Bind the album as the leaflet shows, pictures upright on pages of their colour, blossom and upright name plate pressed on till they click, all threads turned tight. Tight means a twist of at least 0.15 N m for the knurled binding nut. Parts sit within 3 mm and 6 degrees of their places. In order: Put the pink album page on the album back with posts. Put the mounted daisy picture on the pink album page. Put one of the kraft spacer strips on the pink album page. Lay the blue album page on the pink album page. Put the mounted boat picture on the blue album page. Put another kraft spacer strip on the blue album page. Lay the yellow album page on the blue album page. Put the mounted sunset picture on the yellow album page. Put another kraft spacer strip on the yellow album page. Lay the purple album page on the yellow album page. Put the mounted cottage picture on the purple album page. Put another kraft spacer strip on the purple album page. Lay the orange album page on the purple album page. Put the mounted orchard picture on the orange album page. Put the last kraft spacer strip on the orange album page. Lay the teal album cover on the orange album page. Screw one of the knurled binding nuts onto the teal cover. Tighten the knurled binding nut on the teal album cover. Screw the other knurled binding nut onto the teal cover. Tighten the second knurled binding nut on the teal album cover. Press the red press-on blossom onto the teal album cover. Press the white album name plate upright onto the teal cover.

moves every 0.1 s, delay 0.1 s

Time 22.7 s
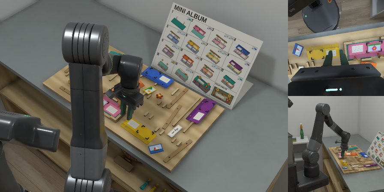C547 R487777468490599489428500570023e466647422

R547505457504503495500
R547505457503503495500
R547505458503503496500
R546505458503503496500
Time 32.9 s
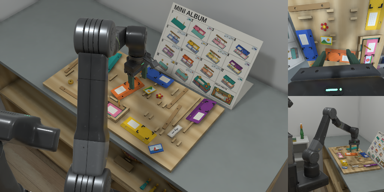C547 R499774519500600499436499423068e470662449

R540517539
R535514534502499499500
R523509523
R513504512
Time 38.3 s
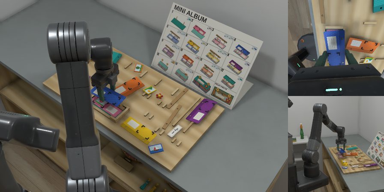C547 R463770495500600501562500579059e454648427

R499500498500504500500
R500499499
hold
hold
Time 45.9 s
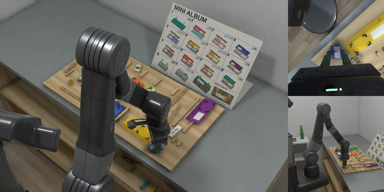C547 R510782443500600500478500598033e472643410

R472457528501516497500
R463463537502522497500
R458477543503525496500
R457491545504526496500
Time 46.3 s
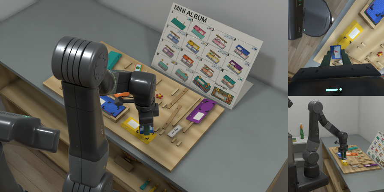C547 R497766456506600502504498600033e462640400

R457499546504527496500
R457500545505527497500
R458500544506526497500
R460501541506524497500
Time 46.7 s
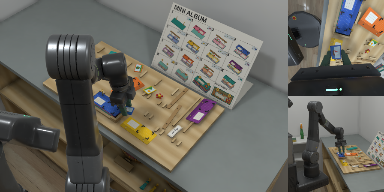C547 R482764473513599503538492592033e458642407

R469502532504518498500
R479503521503512499500
R490509511502507500500
R497517504
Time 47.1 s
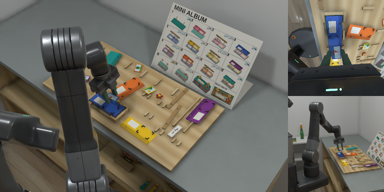C547 R467765488518598505562484577033e452645418

R500524500
R500526499
R500520499
R500511499
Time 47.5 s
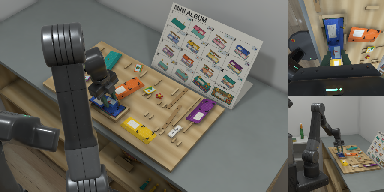C547 R467774488518598505563485576033e451647424

R500504499
hold
hold
R501502499
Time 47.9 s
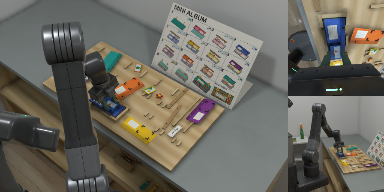C547 R467777488518598505563484576033e451648427

R502505499
R501506499
R500504499
R498502499
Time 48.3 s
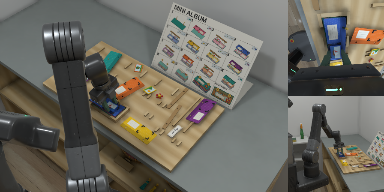C547 R467779488518598505563484576033e451649428

R497501499501500500500
R498501499503500503500
R500501499505500507500
R501501499501500508500
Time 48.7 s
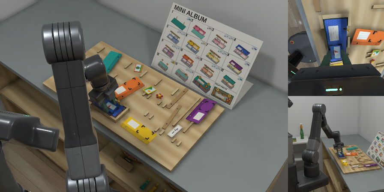C547 R466780488515599508563484576033e451649428

R501502499496500508500
R500502500493500508500
R501502500493500508500
hold
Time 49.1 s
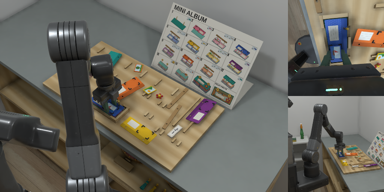C547 R467781488501600502564498576033e454650430

hold
hold
hold
hold
hold
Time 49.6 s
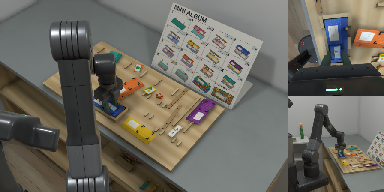C547 R467781488500600501565499576033e455650431

R501500499
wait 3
R500500499500500500510
R500500499500500500508
hold
hold
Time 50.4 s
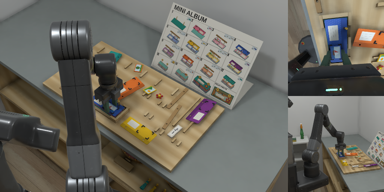C547 R467781488500600501565499576043e455650431

hold
hold
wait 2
R501494499
R501487499
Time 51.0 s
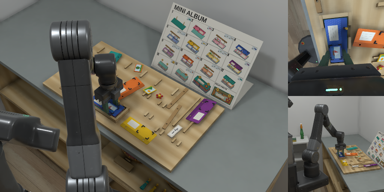C547 R467781488500600501565499576041e455650431

R500473499
R499462499500500500482
R497462501
R492472504
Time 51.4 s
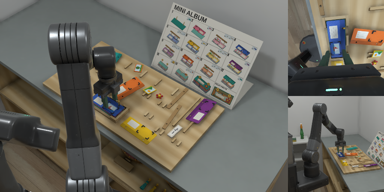C547 R467769488500600501565499576041e455646420

R479489511
R465504519500499500500
R454516526
R448521529500499500500
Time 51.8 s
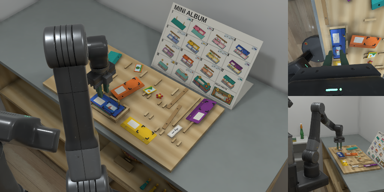C547 R456766494500600501564499577023e450648425

R446524529
R446524529500499501500
R451521527500499501500
R458518523
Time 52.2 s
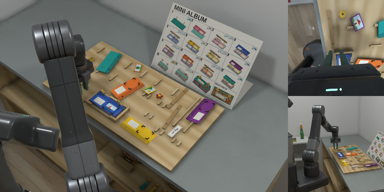C547 R433776507501600500563500578023e438657439

R471512516
R484505509
R494500503
hold
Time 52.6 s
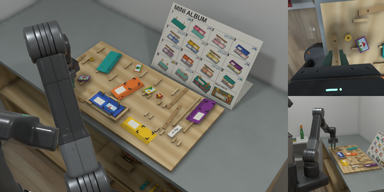C547 R422781514500600500563500578023e433662444

hold
hold
R501504499
R501508499
R501510499500499500500
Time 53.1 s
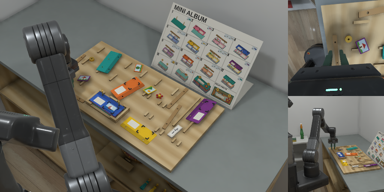C547 R422782514500600500563500578023e433662445

R501509499
R500508499
R500506499
hold
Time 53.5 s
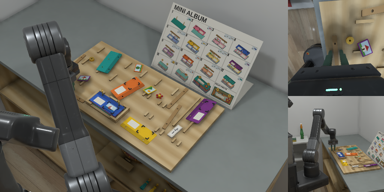C547 R422786514500600500562500578023e432664447

hold
R501499499500500500486
hold
hold
hold
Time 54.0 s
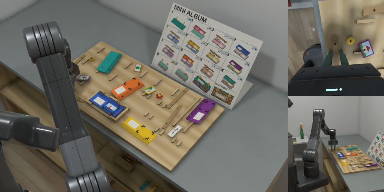C547 R422787514500600500562500578023e432664447

hold
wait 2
R500499498500500500495
hold
hold
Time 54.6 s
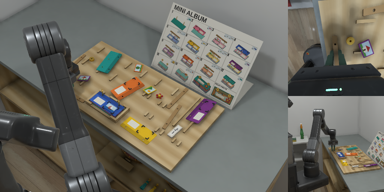C547 R422787514500600500562500578014e432664447

hold
R501494499
R501487499
R504473498
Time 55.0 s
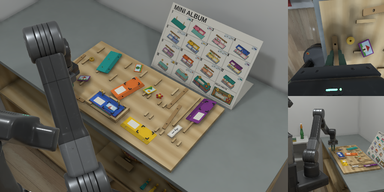C547 R422785514500600500562500578014e432664447

R510464496
R524466491
R539477487500501500500
R551488484
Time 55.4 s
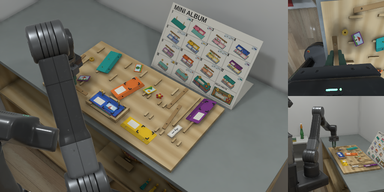C547 R429772511500600500562500578014e437658440

R557496482
R559499482500501499500
R555500482
R544499485
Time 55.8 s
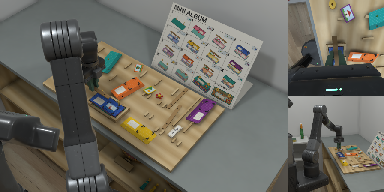C547 R453770504500600500563500577014e448652434

R530499490500501500500
R516499495
R506500497
hold
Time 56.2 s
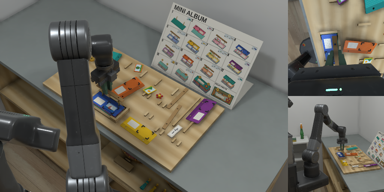C547 R464770501500600500564500577014e454651431

hold
R500502499499500500500
R499504500498500501500
R499504500
R500503499
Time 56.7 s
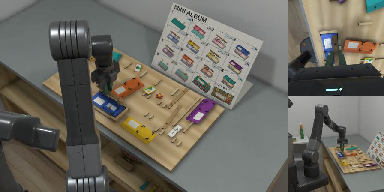C547 R463772501499600498564502577014e454652433

R501504498
R501506499
R500508499
R500511499
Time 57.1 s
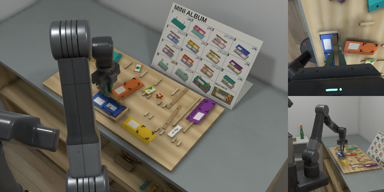C547 R464774501499600498564502577014e454652435

R500513499
R500513499
R500510499
R500507499
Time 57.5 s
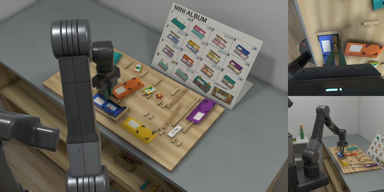C547 R464780501499600498564502577014e453654438

R501503499
hold
hold
hold
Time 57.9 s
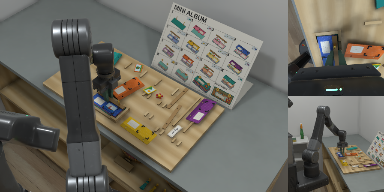C547 R464781501499600498564502577014e453655439

R500499499500500500510
R500499499500500500508
hold
R500500499
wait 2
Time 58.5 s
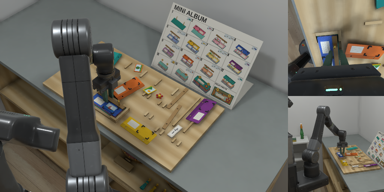C547 R464781501499600498564502577022e453655439

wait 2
R501494499
R502488497
R508477490
R516469481500500500540
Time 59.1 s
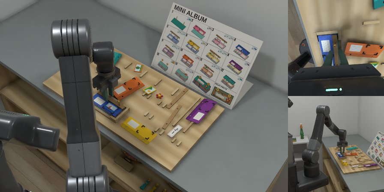C547 R465776499499600498564502577022e454652435

R526472469501501500540
R534483459501501500540
R539493453500501499540
R540499452500501499540
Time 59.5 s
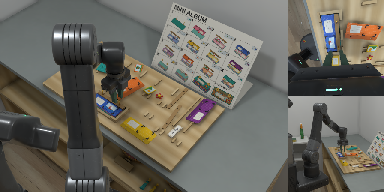C547 R478768483499600499565501576045e460645420

R538508454500501499523
R535517458
R525524469500501500500
R516526481
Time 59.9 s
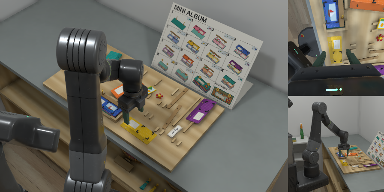C547 R492774466499600500566500575068e465644415

R507521491
R502512497500500499500
R500504499
hold
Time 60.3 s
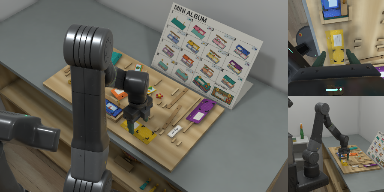C547 R494781464500600500566500575068e467646419

R500500500
hold
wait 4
R499499500
hold
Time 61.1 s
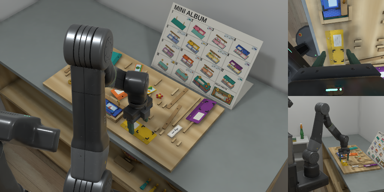C547 R494781464500600500566500575068e467646419

hold
R500500499
R500502499
R500506499
R500510499
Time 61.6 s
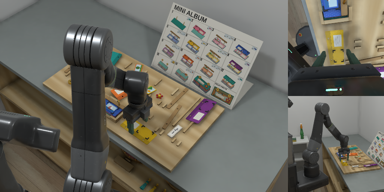C547 R494781464500600500566500575068e467646420

R500511499
R500510499
R500508500
R499505500
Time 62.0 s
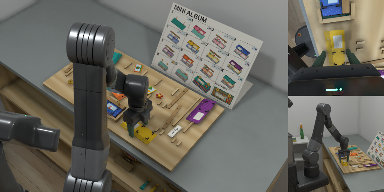C547 R494786464500600500566500575068e468648425

hold
hold
hold
R500500499500500500484
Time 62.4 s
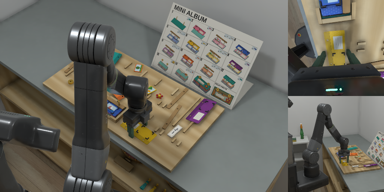C547 R494787464500600500566500575068e468648425

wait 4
R500500500500500500492
hold
hold
R500495499
